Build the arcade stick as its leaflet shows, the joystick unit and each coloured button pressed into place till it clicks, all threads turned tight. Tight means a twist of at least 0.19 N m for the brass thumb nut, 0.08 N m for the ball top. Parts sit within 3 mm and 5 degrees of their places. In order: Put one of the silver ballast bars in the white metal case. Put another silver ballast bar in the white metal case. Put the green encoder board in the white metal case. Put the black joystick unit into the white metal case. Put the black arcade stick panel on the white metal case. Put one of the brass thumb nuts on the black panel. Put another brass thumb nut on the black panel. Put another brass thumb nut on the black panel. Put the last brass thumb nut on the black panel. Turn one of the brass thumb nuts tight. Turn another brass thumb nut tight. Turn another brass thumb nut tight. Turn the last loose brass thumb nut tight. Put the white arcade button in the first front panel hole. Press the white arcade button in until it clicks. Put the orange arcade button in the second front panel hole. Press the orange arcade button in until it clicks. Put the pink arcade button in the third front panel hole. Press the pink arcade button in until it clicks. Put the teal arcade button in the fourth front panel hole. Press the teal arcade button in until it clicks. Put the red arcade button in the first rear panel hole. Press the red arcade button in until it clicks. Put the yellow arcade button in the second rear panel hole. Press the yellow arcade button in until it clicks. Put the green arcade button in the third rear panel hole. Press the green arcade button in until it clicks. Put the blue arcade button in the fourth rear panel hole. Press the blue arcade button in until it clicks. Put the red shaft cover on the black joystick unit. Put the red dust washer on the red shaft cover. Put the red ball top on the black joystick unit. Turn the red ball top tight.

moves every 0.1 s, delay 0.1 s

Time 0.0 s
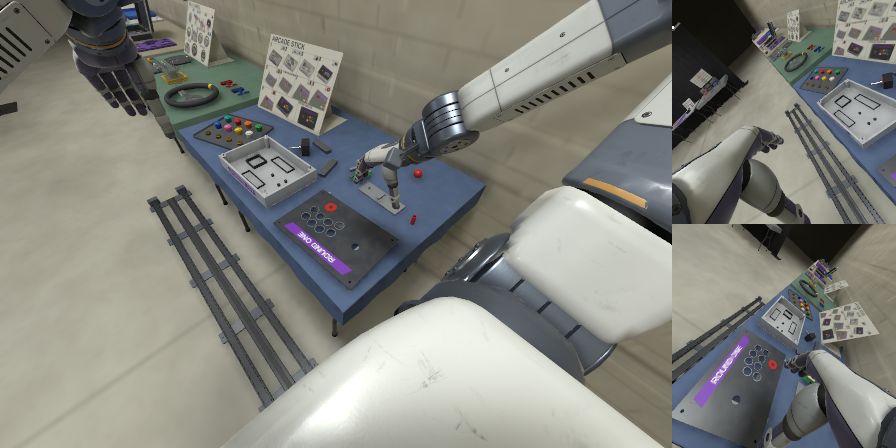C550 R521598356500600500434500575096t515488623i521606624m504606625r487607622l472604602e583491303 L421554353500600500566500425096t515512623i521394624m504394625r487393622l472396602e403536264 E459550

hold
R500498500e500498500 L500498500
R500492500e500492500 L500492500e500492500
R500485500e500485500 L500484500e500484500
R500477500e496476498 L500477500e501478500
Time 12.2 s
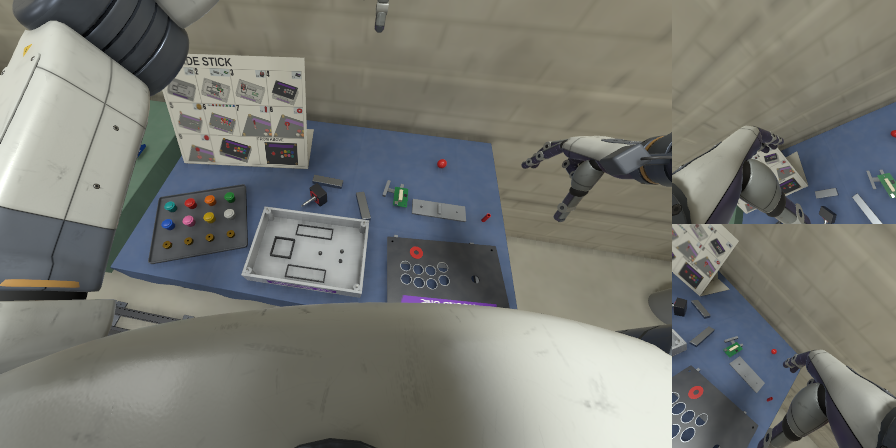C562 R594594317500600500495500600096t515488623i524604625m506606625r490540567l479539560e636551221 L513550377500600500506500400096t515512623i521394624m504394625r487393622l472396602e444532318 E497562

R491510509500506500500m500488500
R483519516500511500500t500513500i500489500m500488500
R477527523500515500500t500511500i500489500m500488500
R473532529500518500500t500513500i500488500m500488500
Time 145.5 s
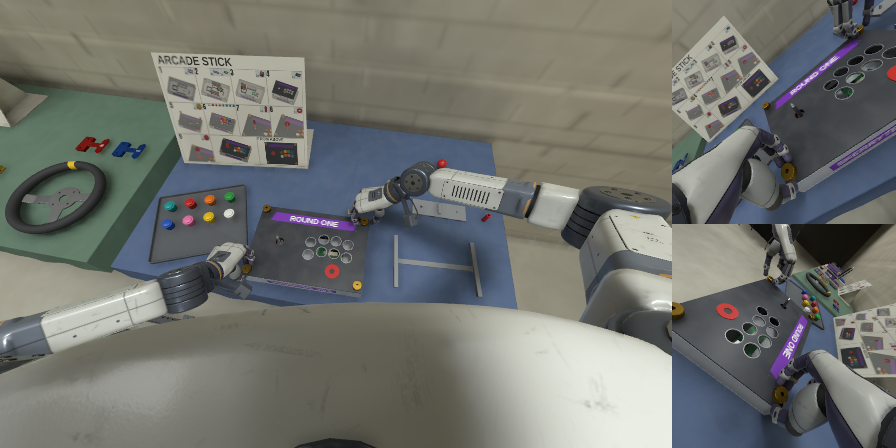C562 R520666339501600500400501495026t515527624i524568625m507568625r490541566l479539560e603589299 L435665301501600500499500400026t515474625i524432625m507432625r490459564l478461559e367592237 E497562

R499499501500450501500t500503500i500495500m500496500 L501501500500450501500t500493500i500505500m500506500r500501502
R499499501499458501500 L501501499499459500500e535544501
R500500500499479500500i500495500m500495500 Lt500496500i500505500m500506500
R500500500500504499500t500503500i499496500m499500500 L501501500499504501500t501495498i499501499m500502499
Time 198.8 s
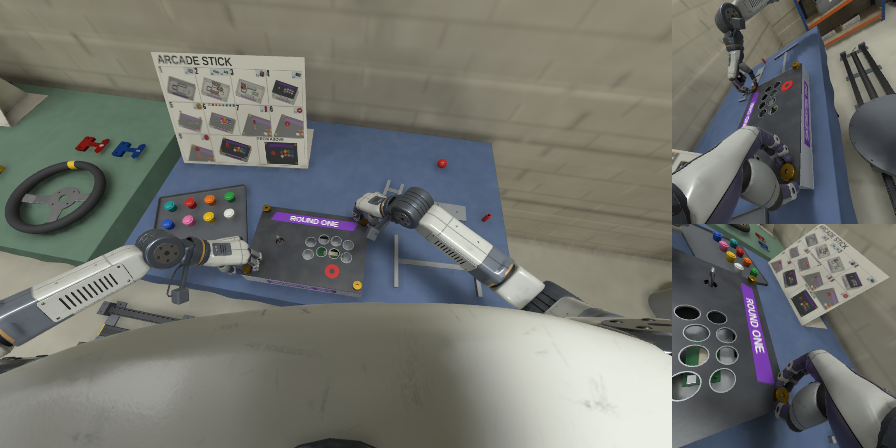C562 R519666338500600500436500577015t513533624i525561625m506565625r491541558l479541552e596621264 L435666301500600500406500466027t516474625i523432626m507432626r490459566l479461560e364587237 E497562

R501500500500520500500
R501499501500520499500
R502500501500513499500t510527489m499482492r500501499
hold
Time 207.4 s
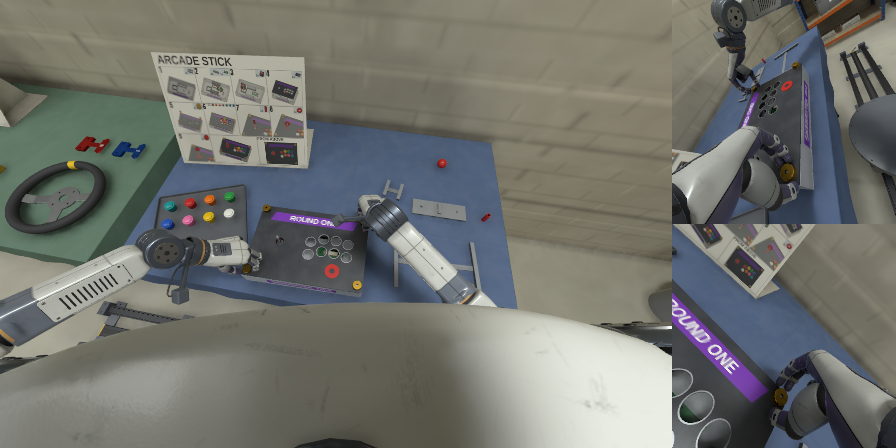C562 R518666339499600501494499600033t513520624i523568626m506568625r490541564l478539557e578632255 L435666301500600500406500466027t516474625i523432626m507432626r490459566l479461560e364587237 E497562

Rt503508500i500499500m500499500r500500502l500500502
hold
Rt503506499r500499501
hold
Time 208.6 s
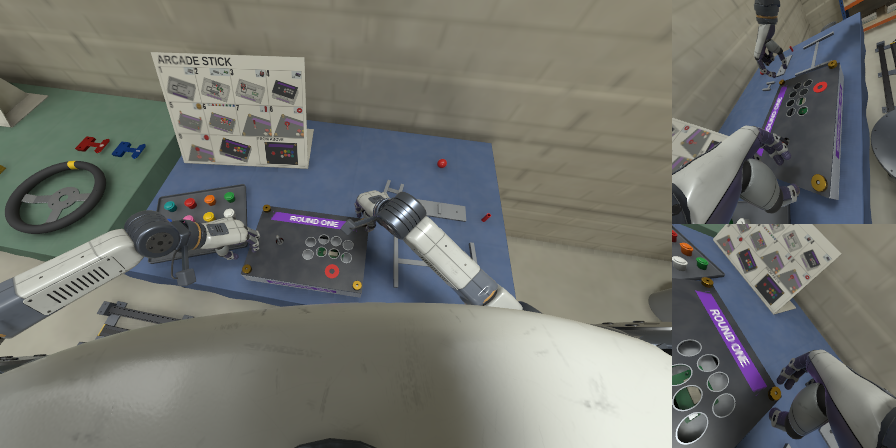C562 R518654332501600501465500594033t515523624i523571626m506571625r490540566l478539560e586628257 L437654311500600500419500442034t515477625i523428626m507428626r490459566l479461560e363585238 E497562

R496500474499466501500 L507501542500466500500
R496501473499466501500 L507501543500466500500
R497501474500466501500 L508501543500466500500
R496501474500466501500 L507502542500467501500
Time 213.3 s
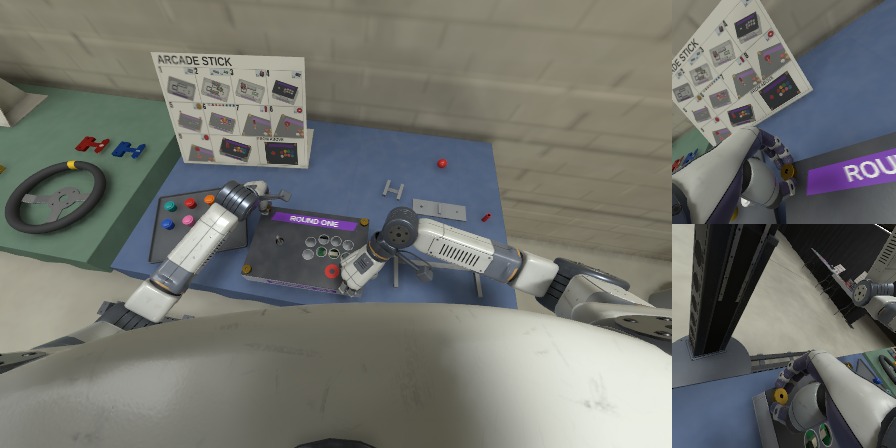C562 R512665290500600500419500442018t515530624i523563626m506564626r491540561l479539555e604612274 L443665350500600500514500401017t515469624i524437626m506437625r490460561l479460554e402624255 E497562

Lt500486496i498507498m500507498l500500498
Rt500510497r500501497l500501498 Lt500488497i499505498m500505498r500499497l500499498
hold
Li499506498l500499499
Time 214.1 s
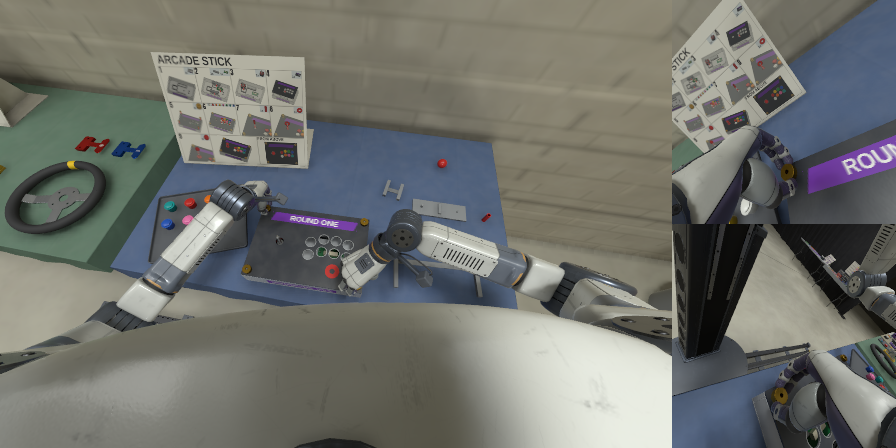C562 R512665290500600500411500454018t514531624i523564625m506564626r490541557l478541551e605612272 L443665350500600500499500400018t515470624i524437625m506437625r490458556l478459551e399622255 E497562

R501500499500551500500t501512496e513506450 L499500500500551499500t500486496i499507498m500506498
R500500499500551500500t501513496i499493498m500491496r500501499 L498500500500550499500t500484495m500507498
R500500499500548500500t502514496 L499500500500547499500t501482494i499508497m500508497r500499500
R500500499501546500500r500501500 L499500501500547500500
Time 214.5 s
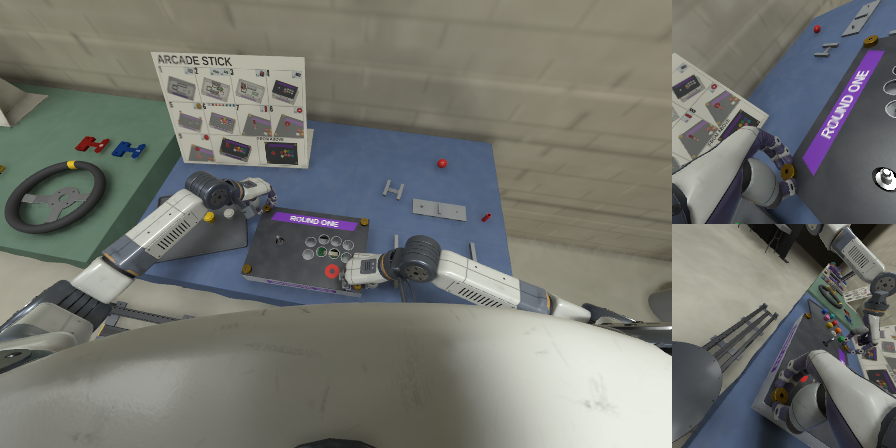C562 R512665290500600499402500520017t514531624i524563625m506564625r490542556l478542551e610614254 L443665350500600500437500422018t515469624i524437625m506436625r490458556l478459551e385609262 E497562

R500500499501547500500e470522433 L499500501500548500500
R500500499501550500500 L499500501499550499500t500484495i498509498
R500500499500553499500 L499500501499553499500
R500500499500556499500 L500500502500556499500
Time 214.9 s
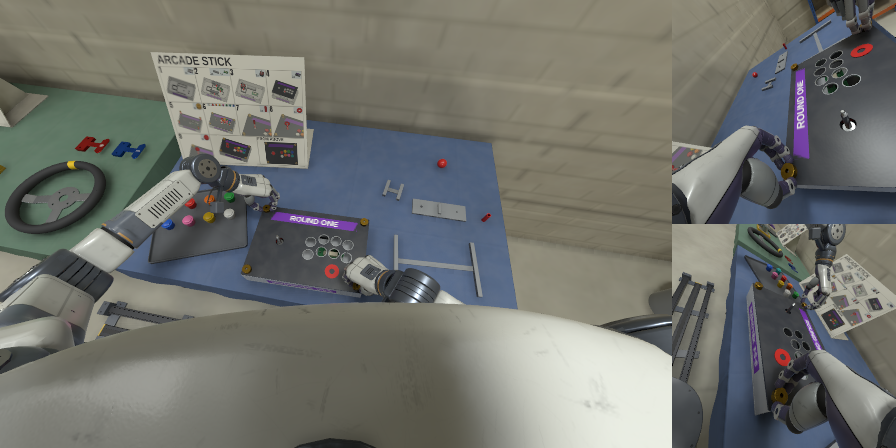C562 R512665290499600500443500582017t514531624i524563625m506564625r490543556l478542551e593624221 L442665351500600500401500488017t515469624i524436626m506437625r490457556l478459551e388603277 E497562

R500500499500556499500t502512496e416508436 L500500501500556500500t500485495i498509497m500507497
R500500499500548499500t501506498i499497499m500496498e435504464 L500500501499549500500t500493498i499504499m500503499
R500500499500538499500t500499500i500501500m500501500e460505490 L500500501499538501500t500501500i500499500m500499500
R500500499500515499500t500497500i500502500m500502500e493504507 L500499501499515501500t500503500i500498500m500498500
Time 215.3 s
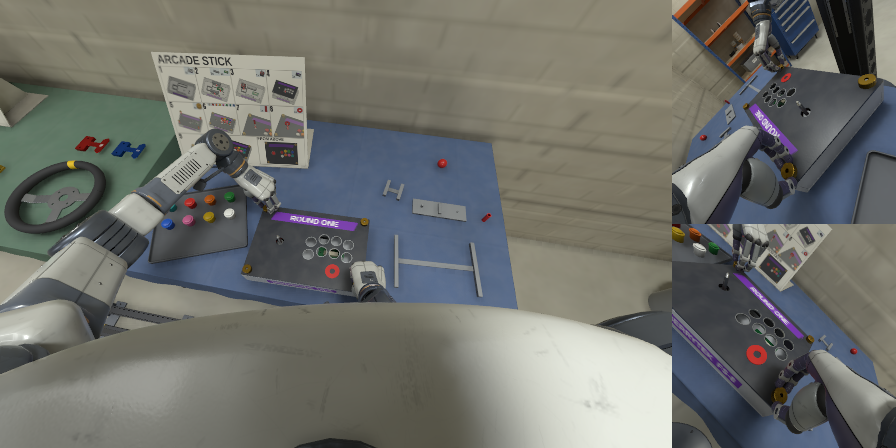C562 R512665289499600500507500600019t515531624i524564625m506565625r490543556l478542551e568627204 L443665351501600500414500552019t516469624i524435626m506436625r490457556l478459551e401599292 E497562

R500500500500491499500i500502500m500503500 L499500500499491501500t499504500i500497500m500497500
R500500500500467499500t500498500m500502500 L499501499500468500500
R500500500500451500500e572493547 L499501498500452500500t500502500
R501499500499443500500 L499500498500444500500r500501502l500501501
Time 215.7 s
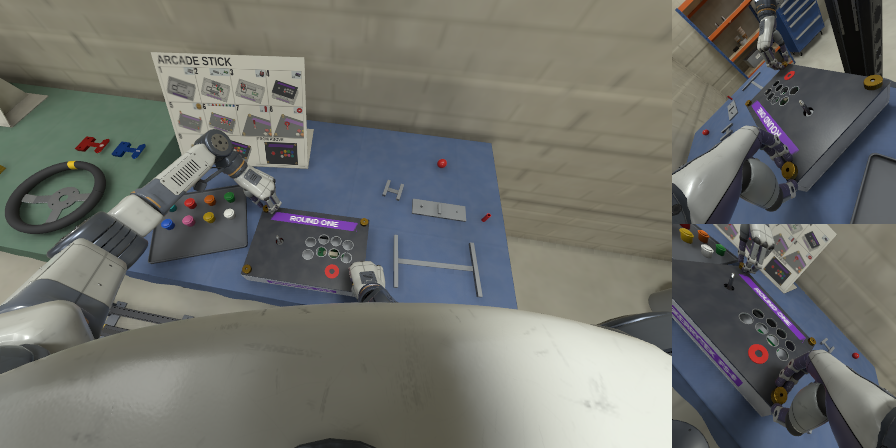C562 R512665290501600501482499598023t514528624i524566625m506567625r490543556l478542551e576627210 L442665351500600500404500529025t515472624i524432626m506433625r490457556l478459551e398600289 E497562

R501499500499441500500r500499502l500499502 L500500499500441500500t500501500i500501500r500500504l501503503e466505455
R501500500499442501500t500499501i500501500r500497504l500499503 L502500499500442500500r500500504l501502505e475507457
R501500501499444501500r500498506l501498506 L502500498501445499500r500500504e493521456
R501500501499446501500r500499504l500499503 L502500498501446499500l500500503e512536455
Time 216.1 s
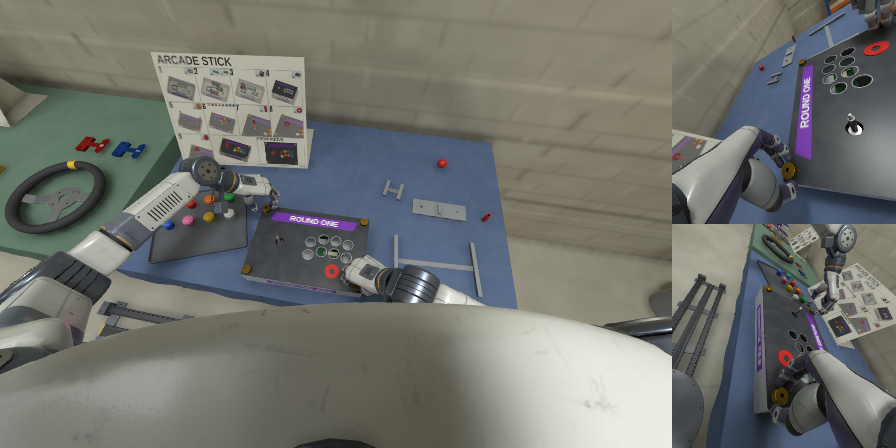C562 R512665289501600501412501547025t514527624i524567625m506567625r490540560l478541554e608616246 L442665350499600499417499444026t515473624i524433626m506433625r490457561l479461555e385606267 E497562

R501499501499448501500t501499500 L501500499501447500500r500503504e522538461
R501500501499448501500r500500502l500500502 L501500499501447500500r500502504l500500502
R500500502499445501500e489488554 L501500500501445500500
R499500502499442501500r500500502 L500500500500442501500r500500502l501500502
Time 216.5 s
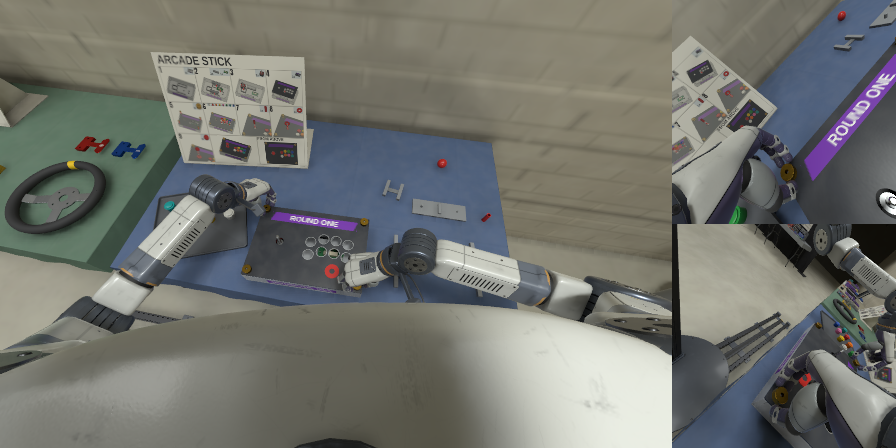C562 R512665290501600501401501486026t515526624i524567625m506568626r490541563l478540557e612608265 L443665350501600500467500406026t515473624i524433626m506433625r490460565l478461557e392617257 E497562

R498499501499440501500r500500502l500500501 L501500500500440501500
R499499501499444500500t500505500i500495500m500494500r500500503l501499502 L501500500500444501500t500496500i499507499m500505500
R499499500499455500500r500500502 L501500500500454501500l500500501
R498499500499470500500t500505500i500495500m500499500 L501500500500470501500t500496500i500506500m500505500
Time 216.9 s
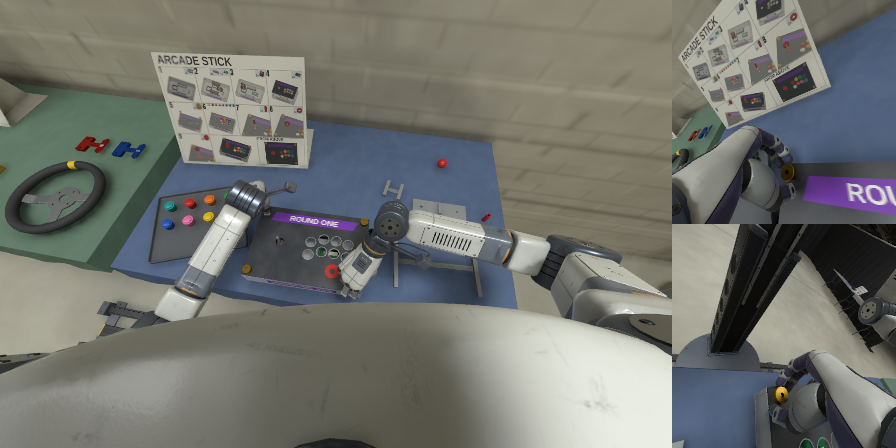C562 R512665290500600501445500416020t515529624i524565626m506565626r490540566l479539559e598607287 L443665350502600500549499413020t515471624i524437625m506436626r490460566l479461559e419631254 E497562

R499500500499496500500t500501500i500498500m500498499 L500500499500496502500t500499500i500501500m500501500
R500500499500520500500t500507498i499496499m500495498r500500499l500500499 L500500499500521501500t501492498i499503499m500503498r500500499l500500499
R501500499500541500500t501512496i499494498m500492497r500500497l500500497 L500501499500541501500t502486496i499505498m499506497r500500497l501500497
R501500499500553500500 L500500499500553500500t502483494i499508497m499508496
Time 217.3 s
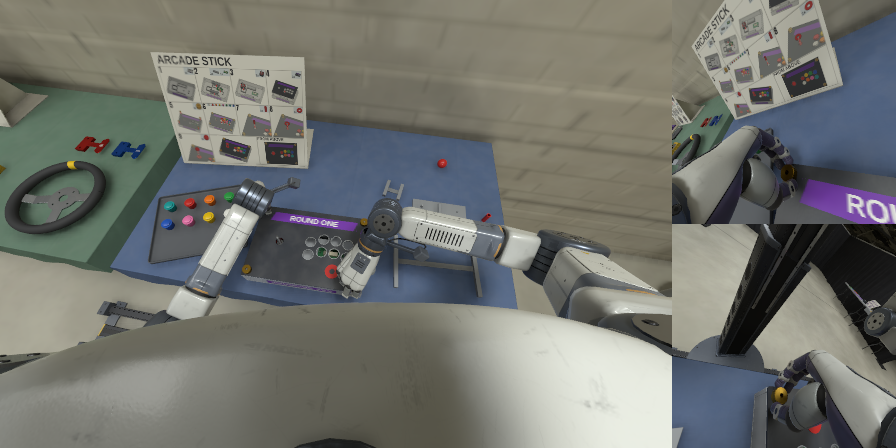C562 R512665290500600500431500428018t514531624i524563626m506564626r490540565l479539558e602607283 L443665350500600500532500405018t515470624i524438625m506437625r490460565l479461558e414630253 E497562

R500500499500559500500t502513496i499494498m500492497r500500497 L499500499500559500500t501484495m500507497r500500497l501499497
R500499499500559500500t502514496i498493498m500491497r500500497l501501498 L499500500500559499500i498509497m500508497r500500497l501499497
R500499499500555501500t503515495m500491496l501501498 L499499500500555499500
R500499499501553501500r500500497l501501498e505515444 L499499500500553499500r500500497l500500498
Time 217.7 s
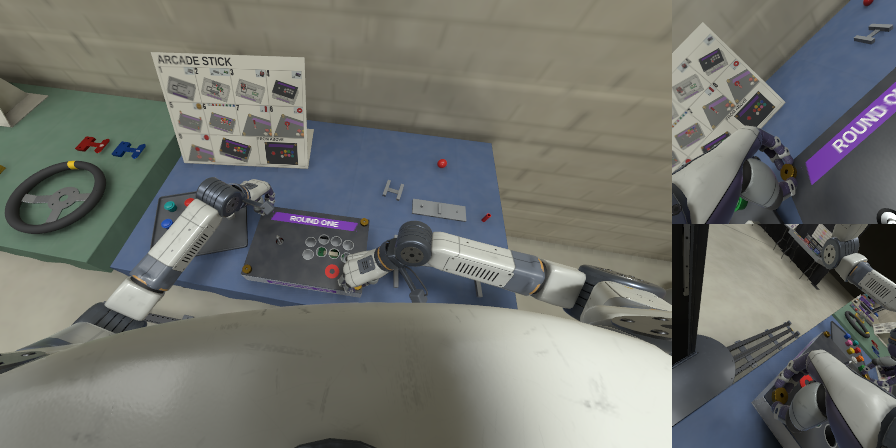C562 R512665290501600500401501490017t514532624i524563625m506564626r490540562l479540556e611607270 L443665350499600500463500407017t516469624i524438625m506437625r490460562l479460555e396621255 E497562

R500499499501552500500i499492497r500500497l500500498 L499500501500552499500
R500499499501552500500l500500498 L498500501500551499500r500499497l500500498
R499499499500553500500r500501497l500500498 L498500501500553499500
R499499499500556500500 L498500502500556500500
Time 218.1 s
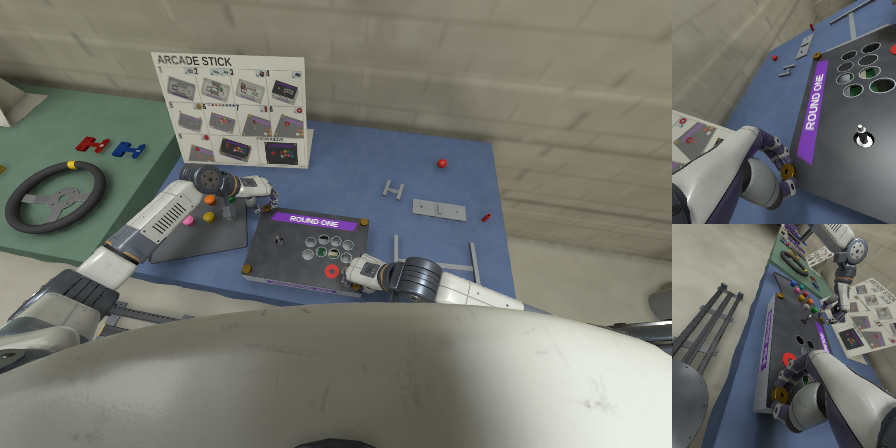C562 R512665290500600500418500558017t515532624i524563625m506564625r491540559l479540553e609615247 L442665350499600500411499454017t517469624i523437625m506438625r490459559l479460553e387609266 E497562

R499499499501558500500 L499500502500558500500t499485496i499510497r500499498l500499499
R499499499501559499500t502513496l500501499 L499499502499559500500t498486496m500507498
R500499499500553499500t501507498i499496499m500496499 L499499502499553499500t499493498i499505499m500503499r500500499
R500499499500542499500t500499500i500501500m500501500l500500501e440508468 L499499502499541499500t500501500i499500500m500500499r500501501l500501501
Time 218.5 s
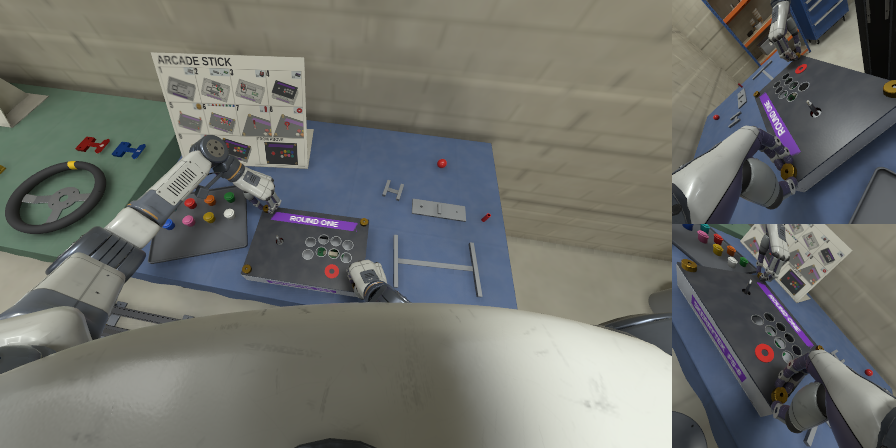C562 R511665290499600500484500599017t515532624i524563625m506564625r491541557l479541552e585626217 L442665351500600500405500532017t516469624i524437625m506437625r490458557l479459552e396604284 E497562

R500499500500519499500t500497500i500502500m500502500l500499501 L500499502500519500500t500503500i499498500m500498500
R500499500500494499500i500502500m500502500e512501510 L500500501500494501500t500504500i500498500r500500501
R501500500500470499500t500498500 L500500500500470501500m500499500
R500500500500453500500m500501500 L500500499500454500500t500501500i500500499
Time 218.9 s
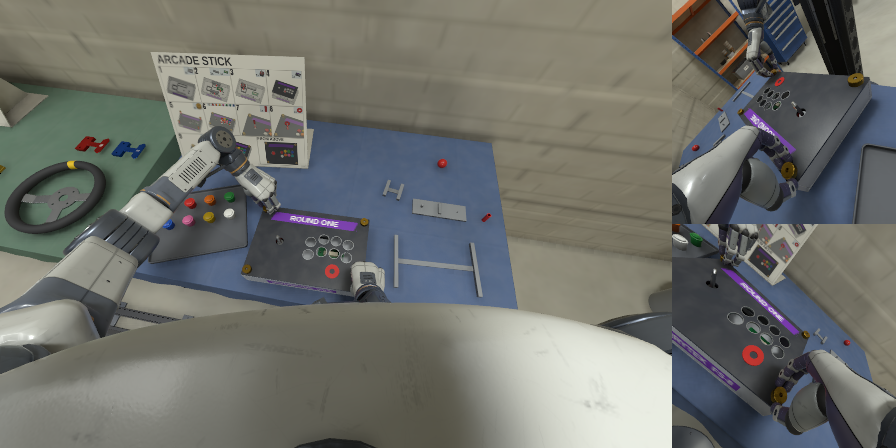C562 R512665289500600500492500600022t515529624i524566625m506567626r491541557l478540552e579628214 L442665351500600500408500538023t516472624i524433626m506434625r491459558l478460553e399603288 E497562

R500500500500444500500e576481561 L500500499500445500500m500500499e466512455
R501499500500441501500 L499500499500441500500
R501500501499441501500t500499500r500499504l500500502 L501500499500441499500e478512453
R501500501499443501500 L502499499501443499500e499527452
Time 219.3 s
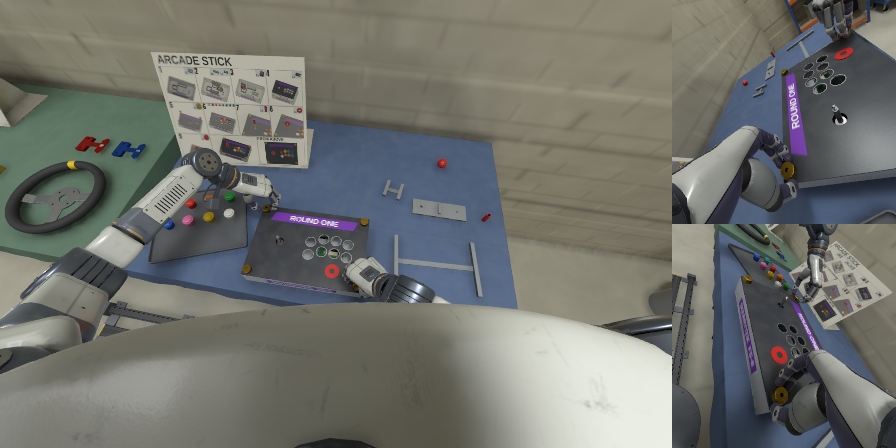C562 R512665289501600501423500564023t515529624i524566625m506567626r491541558l478540553e606618241 L442665350499600499408499462024t516472624i524433625m506434625r491459558l478460553e388607270 E497562

R501500501499444501500r500500503 L502500499501444499500e515536454
R501499501499445501500t500499501i499500500r500500503l500500502 L501500499501445500500m500499500r500500503l500500502e525536460
R501499502499446501500e499479559 L501499500501445500500t499501500i500499500r500500504l500499504
R500500502499444501500t500499500 L501499500501443501500m500499501r500501503l500500504
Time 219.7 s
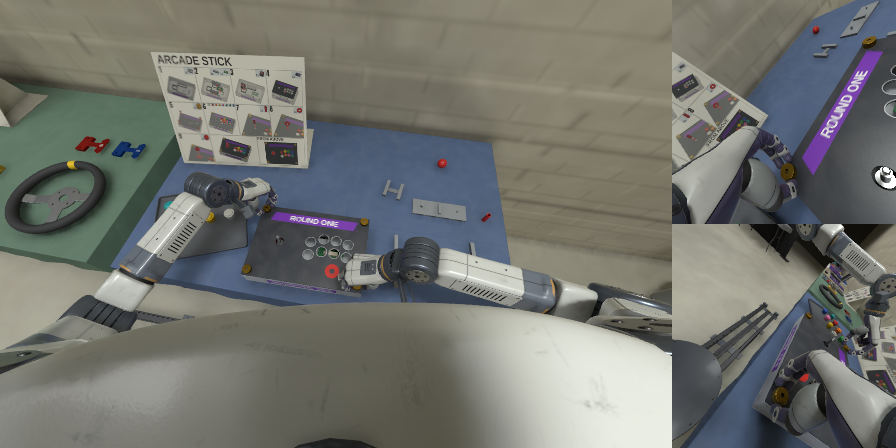C562 R512665290501600501400501494025t515527624i524567625m506568626r491540562l478540555e612606268 L442665350501600499459500409024t516472624i524433625m506434625r491459561l478460554e396621255 E497562

R499500501499441501500r500500502l501500501 L501500500500441501500r499500502l500500503
R498499501499440501500 L501500500500440501500r499500502
R498499501499445500500t500504500i500495500m500494499r499500503l501499504 L502500500500445501500t499497500i500504500m500505500r500500504l501501503
R498499501499455500500m500499499 L502500500500455501500e549510508
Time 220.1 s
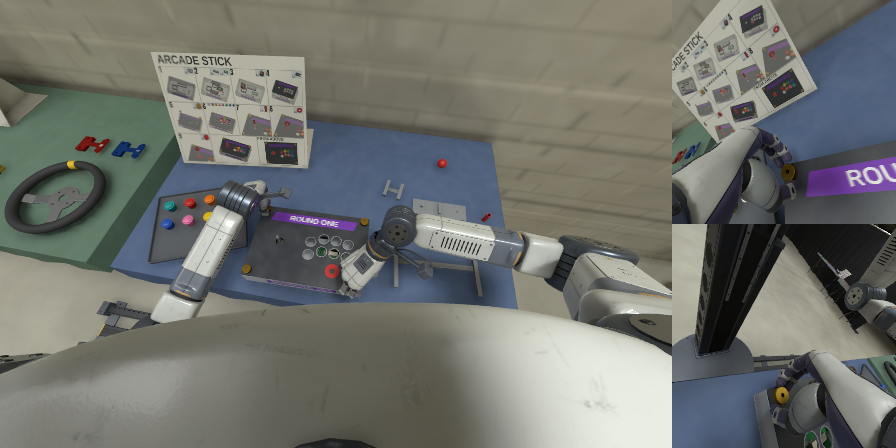C562 R512665290500600501435500424024t515527624i523566625m506567626r490540564l479540557e601605286 L443665350501600500537499407024t515473624i524433625m506434625r490460564l478461558e420632251 E497562

R499499501499473500500i500495500 L501500500500473501500m500505500
R499499500499499500500t500504500i500500499m500501500 L500500500500499501500t500502500i500504500m500500499
R500500499500523500500t500503499i500496499m500497500 L500500499500523501500t501499500i499500500m500502499
R500500499500543500500t501510497i499493498m500494499r500500497l500500498 L500500499500543501500t501492498i499502499m500504498r500500499l500499498
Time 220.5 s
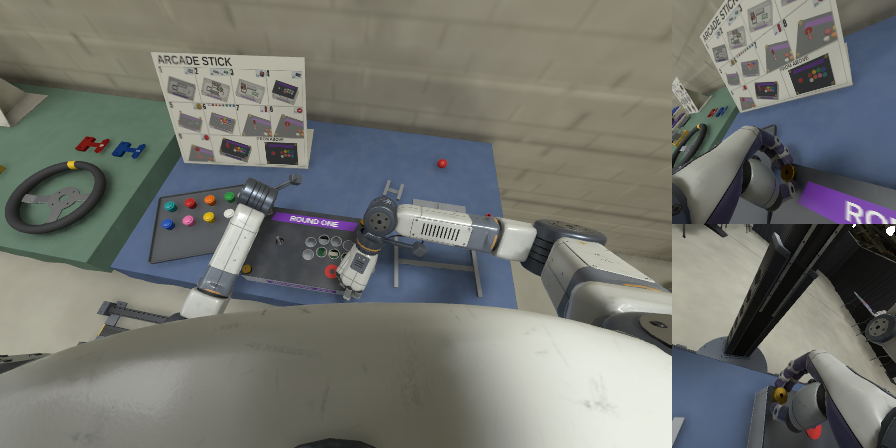C562 R512665290500600500447500415020t515530624i524564626m506567625r490540566l479539560e597605290 L443665350501600500551500414021t515472624i524437625m506437625r490460566l479461560e426633253 E497562

R500500499500554500500t501511496i499492498m500493498 L500500499500554500500t501485496i499505498m500508497r500500497l501500497
R500500499500558500500t502513496i498492498l501500497 L500500499500558500500t501484496i499508498m500508497l501500497
R500499499500558500500t503514495i498492497m499493497r500500497l501501497 L499500500500558499500r500500497l501500497
R500499499501556501500t503515495i498491497e516511447 L499500500500556499500t500486496i499508498m500509497r500500497
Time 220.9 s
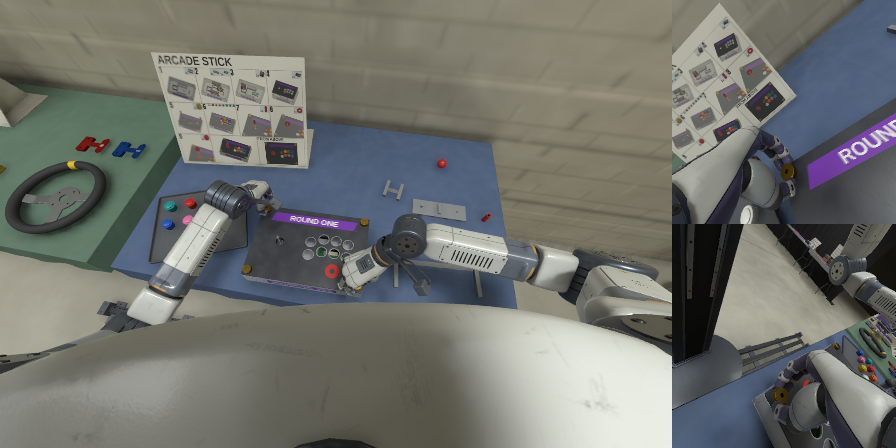C562 R512666290501600499402501482017t514532624i524563625m506565625r490540563l479539557e612605272 L443666350499600500471500404017t516469624i523437625m506437625r491460563l479461556e399622254 E497562

R500499499501555501500r500500497l500500498 L499500500500555499500l500500498
R500499499501553500500t503514496r500500497l500500498 L499500501500554499500m500508497r500500497l500500498
R499499500501554500500 L498500501499554499500
R499499500501556500500r500501497l500501498 L499500501499556499500r499500497l500499498
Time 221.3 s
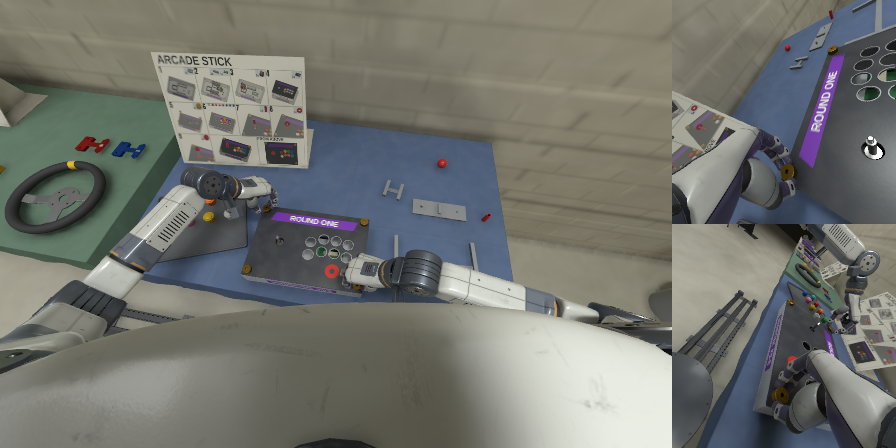C562 R512665290500600500416500554017t515532624i524563625m506564625r490540559l479540554e610615248 L442665350499600500413499451017t516469624i524437625m506438625r491460559l479461554e389610266 E497562

R500499500501558500500 L499500501500558499500
R500499500500560499500 L499500501500559499500
R500499500500558499500t502511497i499493498m500494498r500501499l500501499 L499500502500558500500t499489497i499506498m500507497r500499499l500499499
R500499500500550499500t500504499i500497499m500498499r500501500l500500499 L499499502499550500500t500496499i500502499m500503499l501500500
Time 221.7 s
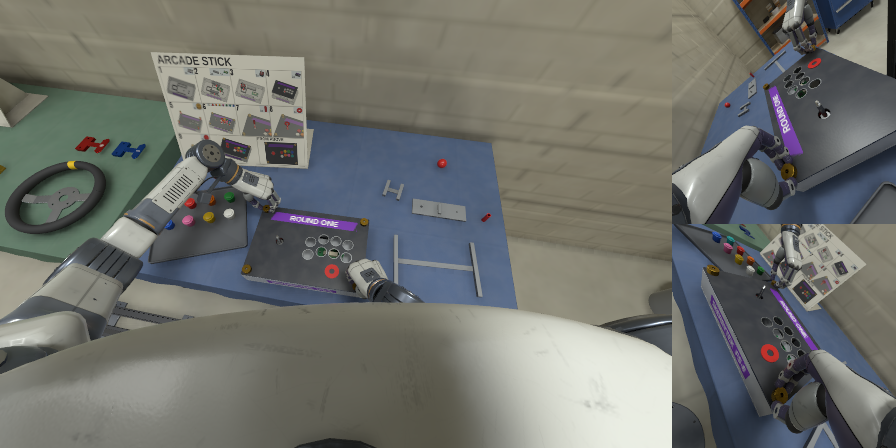C562 R511665290499600500480500598017t515532624i524563625m506564625r490541557l478541552e586627219 L442665351500600501404500528017t516469624i524436625m506437625r490460558l478460552e398605285 E497562

R500499499500537499500t500499500i500501500m500501500r500500501l500500501 L499499502499537500500t500501500i500499500m500499500r500500501l500500501
R500499499500521499500t500497500i500503500m500503500r500499501l500499501 L500499501499521501500t500504500i500498500m500498500
R500499499500509499500t500498500i499502500e488502497 L500499501500509501500
L500500500t500502500
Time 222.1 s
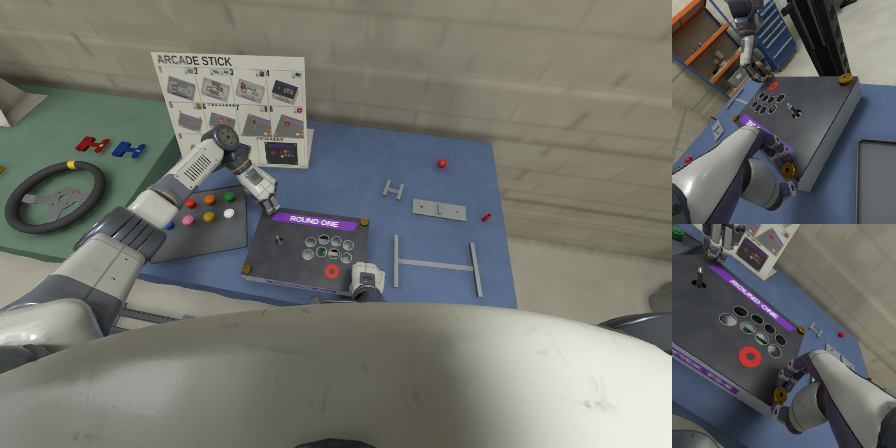C562 R512665289499600500516500599022t515529624i524566626m506567625r490541558l478540553e571629211 L442665351500600500419500559023t516472624i524433625m506434626r490460559l478460553e405601293 E497562

Rm500499500
R500501500m500499500
R500501500500494500500 L500500500500495500500
R500500500500484500500 L500500500500484500500m500500499
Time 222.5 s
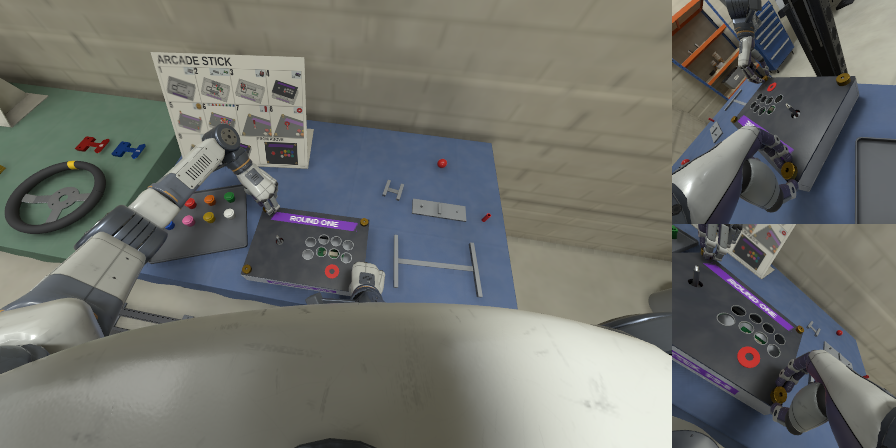C562 R512665289500600500514500599023t515529624i524567626m506566625r490540558l478540553e572629212 L442665351500600500418500558024t516473624i524433625m506434625r490460559l478460553e404602293 E497562

R500500500500470500500i500499499 L499500499500470500500
R501500500500455500500 L499500499500456500500
R501500500500445500500e573480557 L499500499500446500500
R501499500500442500500 L500500499500441500500i499500500m500500501
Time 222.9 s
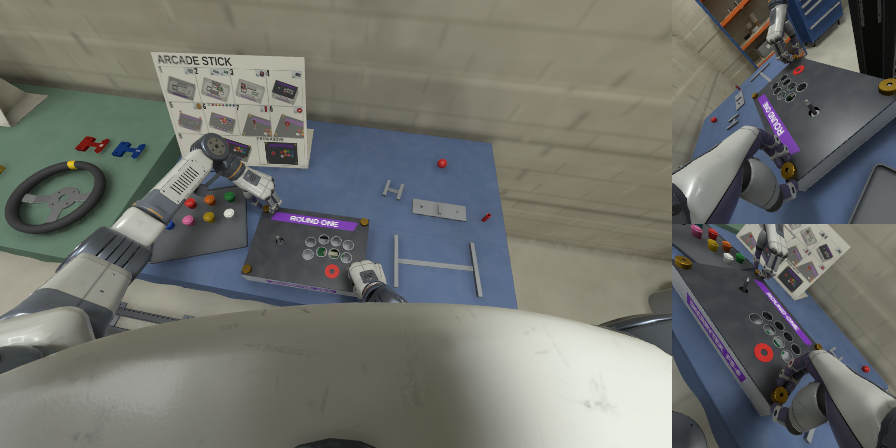C562 R512665290501600500468500595022t515529624i524566625m506566625r490540558l478540553e586627219 L442665351499600500401499516024t516473624i524433625m506434625r490460559l478460553e398605285 E497562

R501499501500442501500i500500501 L500500499501441500500
R501500501499442501500 L502500499501443499500e493522452
R501500501499444501500 L502499499501444499500e514533453
R501500501499444501500 L501500499501444499500m500499500e528537458
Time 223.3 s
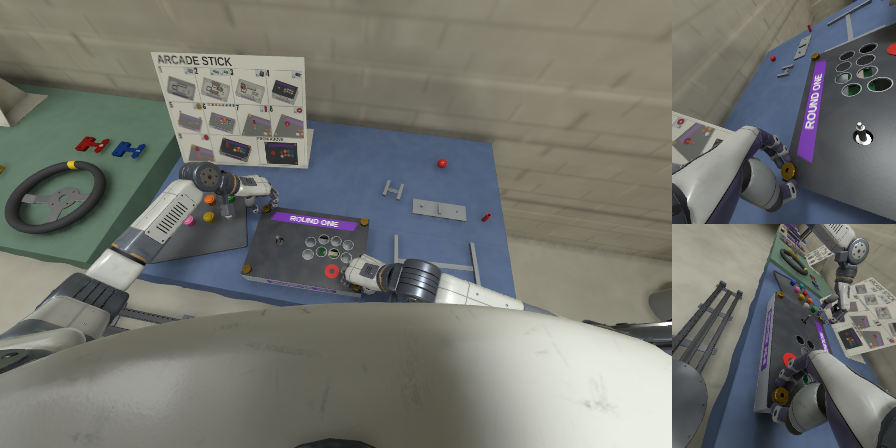C562 R512665290501600501406501534022t515529624i524566626m506566625r490540558l478540553e612611255 L443665350500600499426499433024t516473624i523433625m506434626r490460559l478460553e392615261 E497562

R501499501499444501500 L500500500501443500500i501500500r500500502l500500502
R501499502499442501500 L501500500501442501500t499501501r500502503l500500503
R499499502499441501500e477492552 L502500500501440501500r500500505l500500503
R499500501499441500500 L501500500500440501500t499501500r500500504l500500503
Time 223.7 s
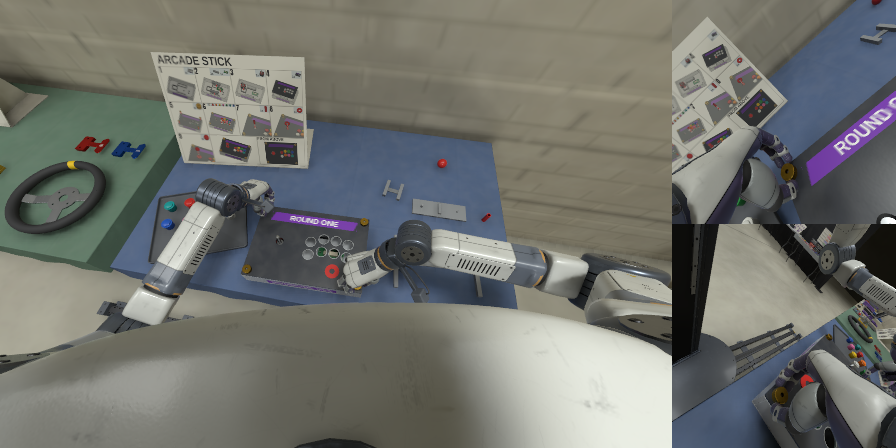C562 R512665290500600501410501457023t515529624i524566626m506567625r490540558l478540553e609604279 L443665350501600500497500400026t515473625i524433625m506433626r490461562l478460556e410629250 E497562

R498500500499444500500t500503500i500494499m501500500r500500508l501499507 L501500500500444501500t500494500i500505500m500506500r500499504l501501504e553515506
R499499501499453500500 L501499500500454501500e535506514
R498499501499471500500 L501499501500471502500t500495500i500505500m500506500
R499500500499496500500t500503499i499498499m500498499r500500501l500500501 L501500500500496501500t500496498i499502499m500503498
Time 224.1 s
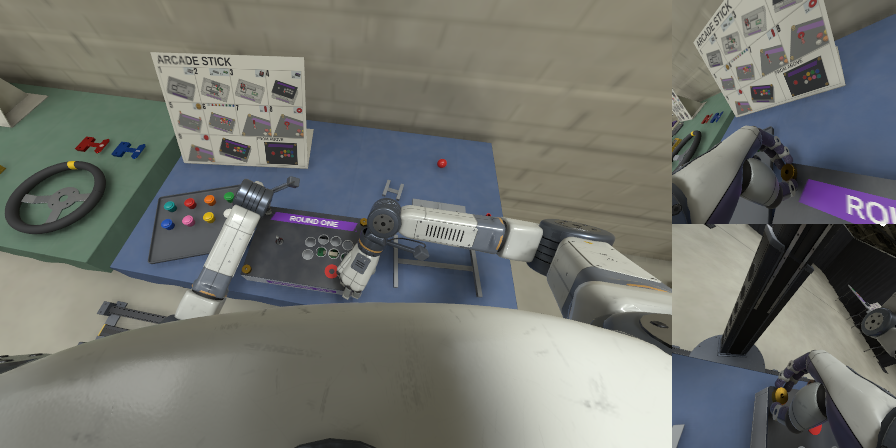C562 R512665290499600500450500414020t515530624i524564626m507567625r490540565l479539559e599604290 L443665350501600500553500416020t515471625i524436626m506436626r490460566l479461559e423633252 E497562

R500500499500521499500t500509497i499495498m499495498r500500498l500500498 L501500500500521501500t501489496i499504498m500505497r500499498l500500498
R500500499500541499500t501515495i498492497m499492497r500500497l501500497 L500500499500541501500t503483494i499506498m500507496r500500497e451488494
R500500499500552500500r500500497 L500499499500553500500t502482495i499507498l501500497
R500500499500557501500t502512497m500495499r500500497l501501497 L499499500500558499500m500508497r500500497l501499497
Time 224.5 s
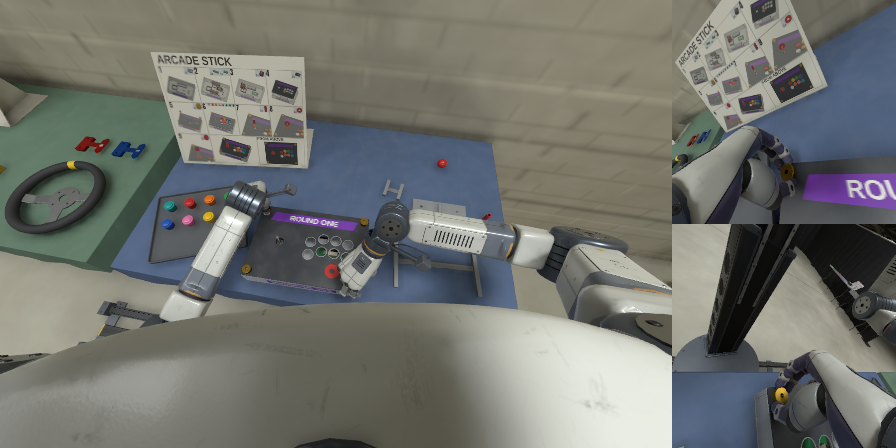C562 R512665290501600500417501444017t514532623i524563625m506564624r490540563l479539557e606604283 L443665350499600500512500401017t516469624i524437625m506437625r490460563l479461557e410629252 E497562

R500499499500558501500t502514496i499492498m500495499r500500497 L499499500500558499500t501484496i499508498r500500497
R500499499500556501500r500500497l500500498 L499499501500556499500r500500497l500500498
R500500499500555500500t503514496m500494498r500500497l500500498 L499499501500555499500t501485495r500500497l500500498
R499500499501554500500l500500498e493527438 L499500501500554499500e482473531
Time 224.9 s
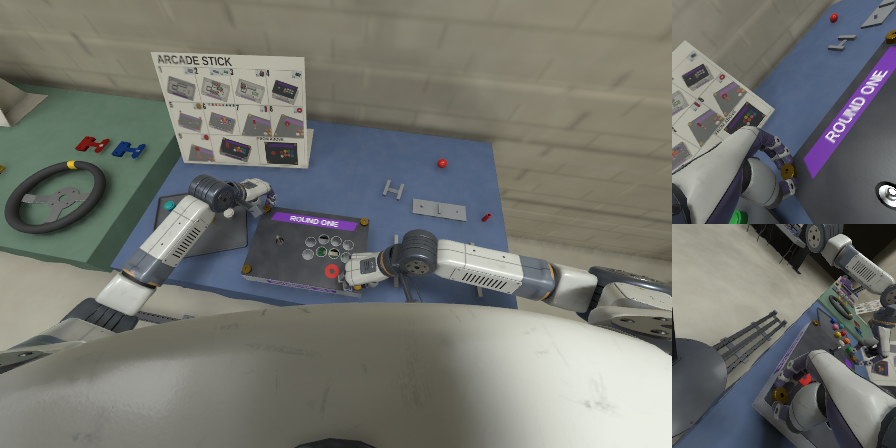C562 R512665290500600499402500518017t514532624i524563625m506565625r490540560l479540554e614607263 L442665350499600500438499421017t516469624i524437625m507437625r490460560l479460554e390615259 E497562

R499500499501554500500r500501497l500501498 L499500501500553499500t501484495r500499497l500499498
R499500499501555500500 L499500501500555499500
R499500500500557499500 L499500501500558499500
R499500500500559499500r499501499l500501499 L500500502499560500500t501485495r500499499l500499498
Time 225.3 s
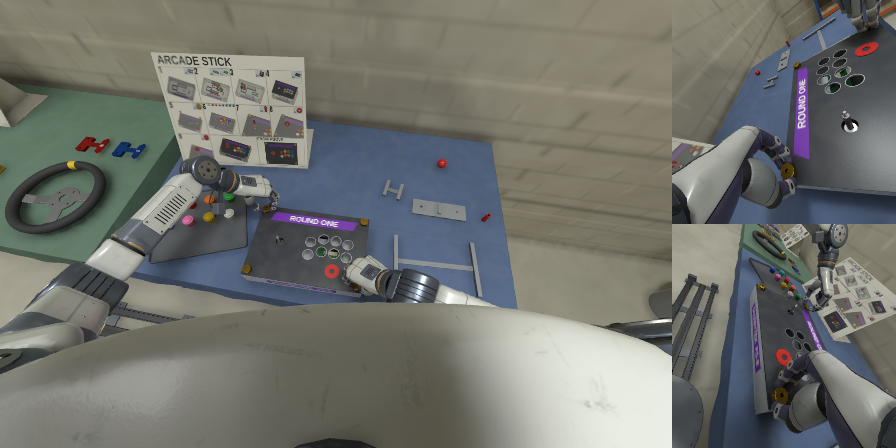C562 R511665290499600500441500581017t515532624i524563625m506565625r490541557l479541552e602621236 L442666350500600500401500485017t516469624i524437625m507437625r490459557l478459552e391608274 E497562

R500500500500560499500t502512496i498493498m500495498 L500500502499559500500t501487496i498507498m499507497
R500500500500551499500t501505498i499497499m500498499r500501500e431519451 L500499502499550500500t500495499i499503499m500503499l500500499
R500500499500538499500t500499500i500501500m500501500r501499500l500499501 L500499501499538500500t500501500i500499500m500499500r500501501l500501501
R500500500500513499500t499497500i500502500m500503500 L500499501500514501500t499503500i500498500m501497500
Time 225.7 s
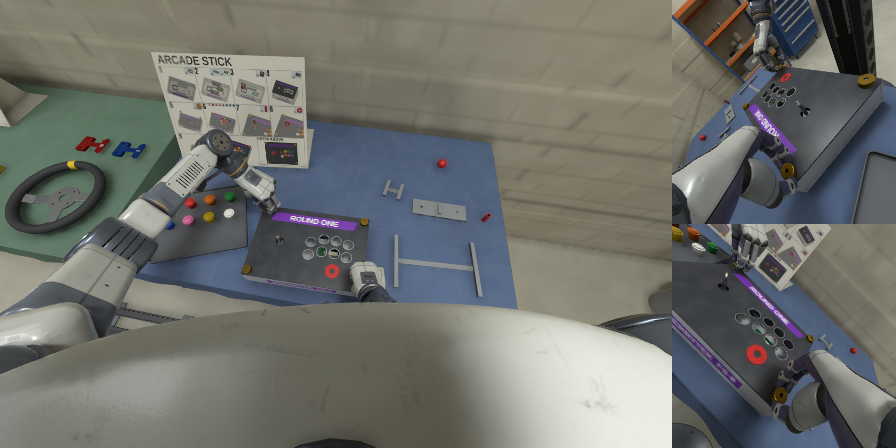C562 R512665290499600500507500600019t515531624i524564625m506565625r490542557l478541552e577629215 L442665351501600500414501552019t516469624i524435626m506435626r490459557l478459551e403602291 E497562

R501500499500489499500i500502500 L500499500500490501500t499504500i500497500m500497500
R501500500500466499500 L499500499500466501500
R500500500500451500500m500499500e566483548 L500500499499451500500t500502500
R500500500500443500500 L500501499500443500500r500500502l501500502
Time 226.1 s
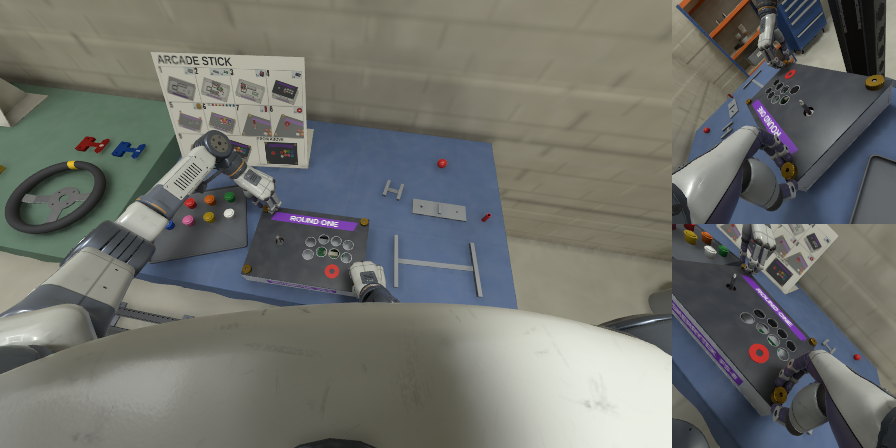C562 R512665290500600501471499596023t515529624i524566625m506567625r491541557l478540552e591626224 L442665351499600500402499518025t516473624i524432626m506433626r491460558l478459552e397606283 E497562

R501500500499440500500 L501500499500441499500r500500503
R501500500499442500500t500499500i500501500r500499502l500500502 L501500499501443499500t500501500r500501503l501502503
R501500500499445501500 L501500499501445499500r500502503l501502503e492516458
R501500500499446501500t500498501r499501504 L501500499501446500500r500500502l500502503
